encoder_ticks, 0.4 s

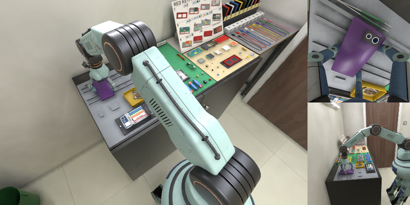R joints -7 51 65 -1 59 100, 624 79 21, -1 0 -100, -5 -100 0, 98, tips 0 -57 147, 49 29 147, -49 29 147. Torso joints 304. Camera 29 169 643, 47 -33 -82, -57 -82 0
1967,2630,2789,2038,2717,3190,98,0,-57,147,49,29,147,-49,29,147,304

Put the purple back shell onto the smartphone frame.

1967,2615,2780,2039,2740,3189,77,0,-47,147,38,20,146,-41,21,146,304
